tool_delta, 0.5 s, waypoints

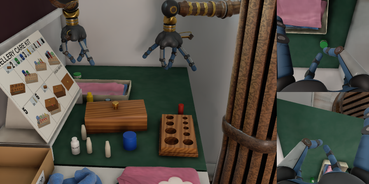R 144 552 1429, 0 100 0, -61 0 -79, 10, tips 0 -15 179, 146 0 157, 0 15 179, -146 0 157. L -321 528 1469, 0 100 1, -74 1 -68, 10, tips 0 15 179, 145 0 159, 0 -15 179, -146 0 158. Base. Camera 652, 0 44 90, 100 1 0

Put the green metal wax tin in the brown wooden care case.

R500500500500500500499t500499501i500500500m500500500r500500500 L500500500500500500619t500573507i477500516m500428507r529500519 B500500500
